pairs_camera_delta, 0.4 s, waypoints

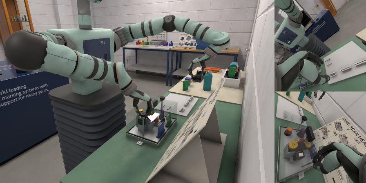R 22 91 708, 0 93 36, 100 -3 6, 16, tips 12 26 104, 21 56 106, 6 54 105. L 325 -94 948, 2 93 36, 98 6 -21, 35, tips 13 -15 104, 20 -63 106, 6 -63 105. Base. Camera 469, -2 -93 -36

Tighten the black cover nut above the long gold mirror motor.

R: position x=+1 y=-2 z=+3 rotation rx=+0.7 ry=+46.1 rz=+17.3 grip=-16 thumb thumb_x=+7 thumb_y=+25 thumb_z=-12 index index_x=-4 index_y=-20 index_z=-8 middle middle_x=-1 middle_y=-13 middle_z=-6 | L: position x=+0 y=+0 z=+1 rotation rx=-0.1 ry=+0.0 rz=+0.0 grip=-1 thumb thumb_x=+0 thumb_y=+0 thumb_z=+0 index index_x=+0 index_y=+0 index_z=+0 middle middle_x=+0 middle_y=+0 middle_z=+0 | base forward=+0 left=+0 turn_left=+0.0
